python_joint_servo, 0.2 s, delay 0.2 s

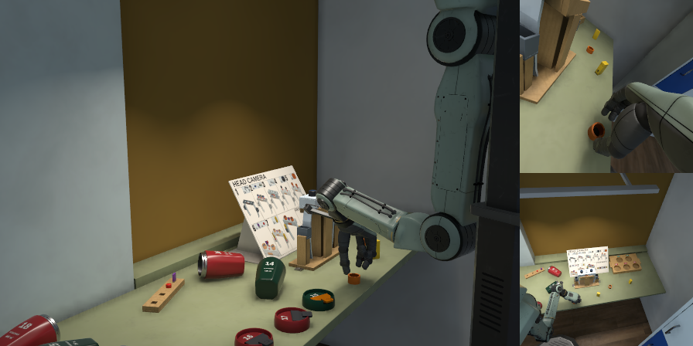R joints -13 -4 106 -38 -99 80, 472 -39 833, 0 -1 -100, 26 -97 1, 50, tips 19 22 149, 31 91 150, 8 91 150, -13 48 80. Torso joints 720. Base. Camera -663 826 1327, 89 -44 -16, -44 -90 -1
arm.servo_j([-0.220, -0.069, 1.855, -0.659, -1.720, 1.403])
arm.gripper.move(0.050)
arm.move_thumb(0.019, 0.022, 0.149)
arm.move_index(0.031, 0.091, 0.150)
arm.move_middle(0.008, 0.091, 0.150)
arm.move_ring(-0.013, 0.048, 0.080)
torso.move(0.720)
base.move(0.000, 0.000, 0.000)

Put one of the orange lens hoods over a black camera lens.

arm.servo_j([-0.216, -0.076, 1.834, -0.648, -1.694, 1.420])
arm.move_index(0.031, 0.090, 0.150)
